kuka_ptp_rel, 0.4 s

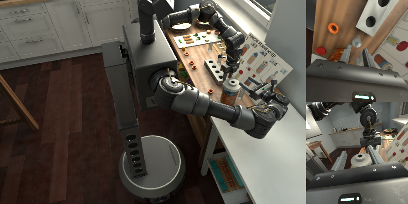R joints 73 30 -102 64 8 74 -108, 570 -80 244, -34 94 0, 94 34 0, 65. L joints 97 6 -124 78 -58 13 -91, 576 103 110, 0 0 -100, 97 25 0, 36. Torso joints 789. Base. Camera -103 -843 1099, 12 66 -74, 97 -24 -5

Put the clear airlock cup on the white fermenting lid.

R: PTP_REL {A1 0.02, A2 0.07, A3 -0.02, A4 0.14, A5 0.00, A6 -0.06, A7 -0.02}
L: PTP_REL {A1 -2.96, A2 -0.74, A3 -1.10, A4 -2.47, A5 1.55, A6 -1.30, A7 -1.06}
